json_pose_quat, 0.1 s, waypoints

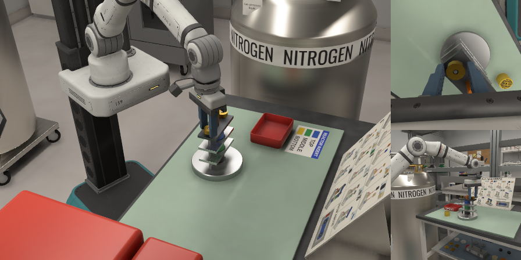R 704 -68 169, 0 0 -100, -99 16 0, 36. Base. Camera 1519 -740 900, -65 50 -57, 64 77 -5
{"arm": {"position": [0.704, -0.068, 0.169], "rotation": [0.000, -0.648, 0.762, 0.003], "gripper": 0.036}, "base": [0.000, 0.000, 0.000]}

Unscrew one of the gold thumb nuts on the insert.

{"arm": {"position": [0.704, -0.068, 0.168], "rotation": [-0.004, -0.537, 0.843, 0.001]}, "base": [-0.001, 0.000, -0.001]}
